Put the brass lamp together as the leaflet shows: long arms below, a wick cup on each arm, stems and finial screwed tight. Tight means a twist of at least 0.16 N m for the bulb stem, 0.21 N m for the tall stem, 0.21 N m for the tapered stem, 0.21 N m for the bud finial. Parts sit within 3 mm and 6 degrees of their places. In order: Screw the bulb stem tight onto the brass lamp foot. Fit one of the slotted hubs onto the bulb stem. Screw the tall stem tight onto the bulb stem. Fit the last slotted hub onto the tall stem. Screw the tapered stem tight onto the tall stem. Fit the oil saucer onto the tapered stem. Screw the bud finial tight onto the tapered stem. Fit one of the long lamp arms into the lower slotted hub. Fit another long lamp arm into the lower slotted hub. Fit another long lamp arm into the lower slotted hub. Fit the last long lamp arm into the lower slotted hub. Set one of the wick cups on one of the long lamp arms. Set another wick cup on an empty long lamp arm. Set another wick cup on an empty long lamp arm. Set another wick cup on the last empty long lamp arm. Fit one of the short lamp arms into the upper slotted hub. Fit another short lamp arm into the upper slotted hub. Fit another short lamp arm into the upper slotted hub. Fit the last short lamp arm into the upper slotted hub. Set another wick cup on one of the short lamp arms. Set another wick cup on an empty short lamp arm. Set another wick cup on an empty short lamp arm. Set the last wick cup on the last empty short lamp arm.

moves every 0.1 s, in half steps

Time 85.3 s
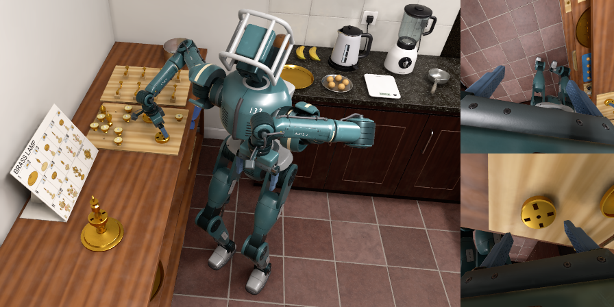C543 R435841642527595515451500587092e465759687 L533749479499600499418500557110e606707490

R500500500
hold
R498514503
R495540506
R495556506e481516492
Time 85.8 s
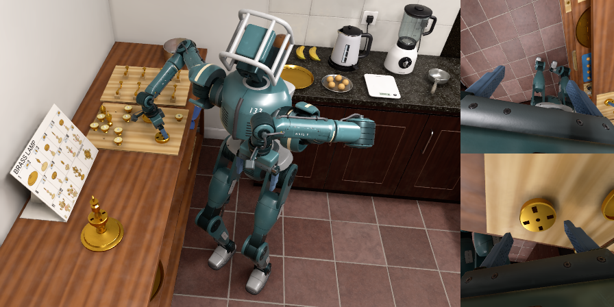C543 R434845643527595515452500588092e463759686 L533749479499600499418500557110e606707490

R496554505e479516491
R499538502500500500460e487512494
R500518500500500500460
R498506499500500500460
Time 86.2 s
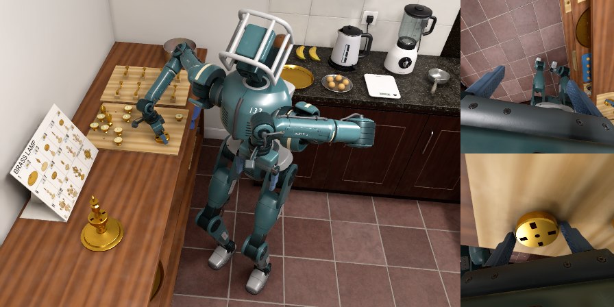C543 R434853643527595515452500587077e460762685 L533749479499600499418500557110e606707490

R500502500500500500460
R500500500499500502490
R500500500499500502490
R500500500500500500490
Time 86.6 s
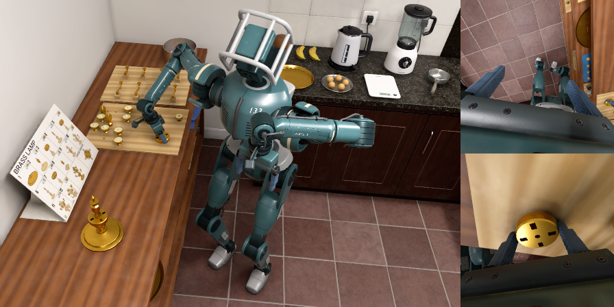C543 R434853643527595515451500587072e460762685 L533749479499600499418500557110e606707490

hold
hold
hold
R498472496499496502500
